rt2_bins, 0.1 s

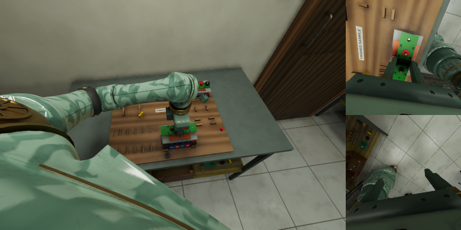R 356 -434 145, 0 0 -100, 0 -100 0, 110. L 372 173 122, 0 0 -100, -77 -64 0, 35. Base. Head 32 55. Camera 119 39 608, 49 31 -82, 54 -84 0

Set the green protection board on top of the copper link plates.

0 128 128 128 128 128 128 0 128 128 128 128 128 130 255 128 128 128 128 128
